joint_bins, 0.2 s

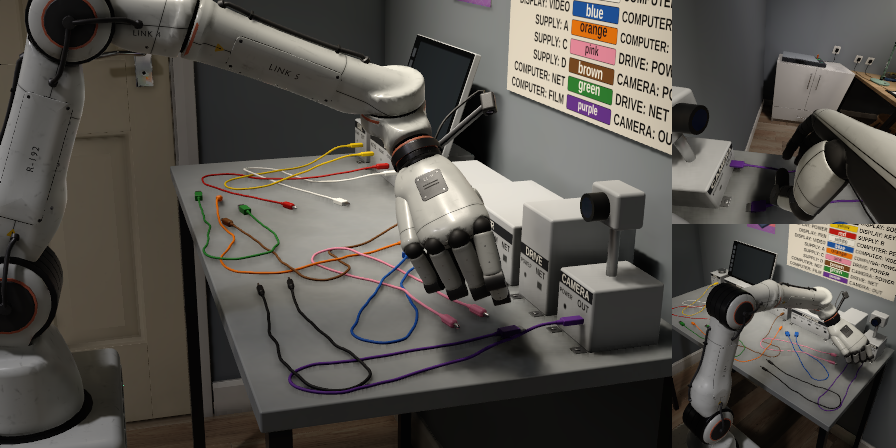R joints 3 11 101 -69 73 112, 654 -187 875, 42 -11 -90, -25 -97 1, 7, tips 24 46 154, 25 87 157, 9 61 105, -14 57 93, -30 56 84. Torso joints 289. Base. Camera 200 -1203 1327, 22 92 -31, 97 -24 -1

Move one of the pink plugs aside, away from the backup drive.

117 122 135 121 160 142 12 128 128 128 128 128 128 128 128 128 128 128 128 128 128 128 128 128 128 128
